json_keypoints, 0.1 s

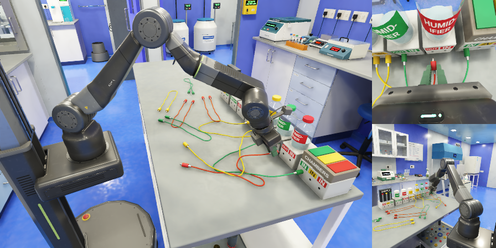R 660 -406 54, 46 -9 -89, -19 -98 0, 13. Base. Camera 125 -812 547, 37 77 -53, 90 -44 -2
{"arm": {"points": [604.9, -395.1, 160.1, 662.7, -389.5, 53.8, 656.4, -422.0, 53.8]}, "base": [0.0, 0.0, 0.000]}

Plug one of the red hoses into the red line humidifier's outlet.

{"arm": {"points": [606.8, -395.5, 159.6, 663.3, -396.2, 53.2, 659.5, -415.9, 53.3]}}
